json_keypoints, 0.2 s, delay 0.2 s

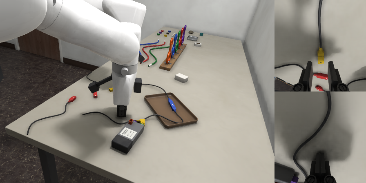R 655 -10 25, 0 0 -100, 23 97 0, 0. L 671 174 65, -23 -9 -97, 36 -93 0, 26. Camera 527 -534 417, 27 82 -50, 96 -26 10
{"right": {"points": [654.7, -9.6, 145.4, 652.2, -19.6, 25.4, 656.8, -0.1, 25.4]}, "left": {"points": [698.2, 184.3, 181.7, 679.2, 152.3, 65.2, 662.6, 195.6, 65.3]}}

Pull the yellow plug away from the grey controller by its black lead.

{"right": {"points": [645.2, -15.3, 157.9, 636.7, -31.7, 38.0, 653.3, 0.5, 37.9]}, "left": {"points": [698.2, 184.0, 181.7, 679.2, 152.3, 65.2, 662.6, 195.5, 65.4]}}
